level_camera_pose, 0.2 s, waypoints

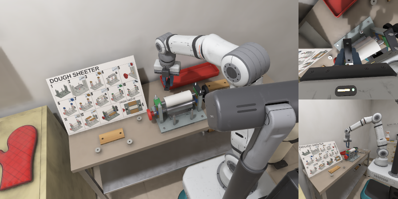R 10 761 758, 0 100 1, 96 1 -27, 21. Base. Camera 1697, -8 75 65, 99 10 0
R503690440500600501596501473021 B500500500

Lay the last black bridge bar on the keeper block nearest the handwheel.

R499686434500600500599500490000
